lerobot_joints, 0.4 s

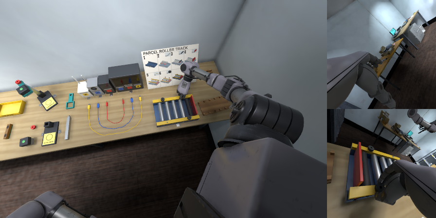R joints -3 46 69 84 -87 -116, 282 -517 79, 0 0 -100, -6 100 0, 25, tips 15 25 124, 22 65 125, 5 65 125, -11 40 66, -27 38 59. L joints 20 10 80 -54 -109 75, 436 495 297, -26 37 -89, 11 -91 -41, 96, tips 15 12 123, 26 -105 124, 5 -106 125, -16 -106 122, -40 -102 103. Torso joints 636. Base. Head -60 68. Camera 189 -49 924, 19 -32 -93, -87 -50 0
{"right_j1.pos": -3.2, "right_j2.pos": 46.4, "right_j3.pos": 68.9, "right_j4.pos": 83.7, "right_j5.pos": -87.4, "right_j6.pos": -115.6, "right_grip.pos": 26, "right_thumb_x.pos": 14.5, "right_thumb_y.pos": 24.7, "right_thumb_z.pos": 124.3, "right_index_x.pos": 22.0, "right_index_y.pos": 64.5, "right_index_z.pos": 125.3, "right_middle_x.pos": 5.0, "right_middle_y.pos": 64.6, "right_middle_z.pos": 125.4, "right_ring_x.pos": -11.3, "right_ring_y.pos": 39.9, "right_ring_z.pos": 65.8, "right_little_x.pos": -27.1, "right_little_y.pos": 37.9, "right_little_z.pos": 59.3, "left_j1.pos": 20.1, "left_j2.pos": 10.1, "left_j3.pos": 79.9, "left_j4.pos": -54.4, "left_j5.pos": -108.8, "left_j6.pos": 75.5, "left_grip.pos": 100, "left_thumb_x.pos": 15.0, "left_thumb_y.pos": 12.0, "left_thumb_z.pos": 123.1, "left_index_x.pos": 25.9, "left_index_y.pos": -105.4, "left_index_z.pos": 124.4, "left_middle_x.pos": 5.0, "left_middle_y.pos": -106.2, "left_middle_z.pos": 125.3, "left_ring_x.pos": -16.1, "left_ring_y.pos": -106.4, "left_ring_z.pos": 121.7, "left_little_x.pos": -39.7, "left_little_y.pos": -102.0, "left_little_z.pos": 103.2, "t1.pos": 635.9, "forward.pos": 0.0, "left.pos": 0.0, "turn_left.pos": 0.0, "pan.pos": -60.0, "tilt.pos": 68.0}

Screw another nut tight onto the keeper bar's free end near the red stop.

{"right_j1.pos": -27.6, "right_j2.pos": 56.5, "right_j3.pos": 86.6, "right_j4.pos": 99.0, "right_j5.pos": -40.5, "right_j6.pos": -72.4, "right_grip.pos": 7, "right_thumb_x.pos": 15.5, "right_thumb_y.pos": 38.2, "right_thumb_z.pos": 121.4, "right_index_x.pos": 22.0, "right_index_y.pos": 60.9, "right_index_z.pos": 124.3, "right_middle_x.pos": 5.0, "right_middle_y.pos": 59.5, "right_middle_z.pos": 123.4, "right_ring_x.pos": -11.3, "right_ring_y.pos": 39.9, "right_ring_z.pos": 60.9, "right_little_x.pos": -27.1, "right_little_y.pos": 37.9, "right_little_z.pos": 56.4, "left_j1.pos": 20.1, "left_j2.pos": 10.1, "left_j3.pos": 79.8, "left_j4.pos": -54.4, "left_j5.pos": -108.8, "left_j6.pos": 75.5, "left_grip.pos": 100, "left_thumb_x.pos": 15.0, "left_thumb_y.pos": 11.9, "left_thumb_z.pos": 123.1, "left_index_x.pos": 25.9, "left_index_y.pos": -105.4, "left_index_z.pos": 124.4, "left_middle_x.pos": 5.0, "left_middle_y.pos": -106.2, "left_middle_z.pos": 125.3, "left_ring_x.pos": -16.1, "left_ring_y.pos": -106.4, "left_ring_z.pos": 121.7, "left_little_x.pos": -39.7, "left_little_y.pos": -102.0, "left_little_z.pos": 103.2, "t1.pos": 635.8, "forward.pos": 0.0, "left.pos": 0.0, "turn_left.pos": 0.0, "pan.pos": -60.0, "tilt.pos": 68.0}
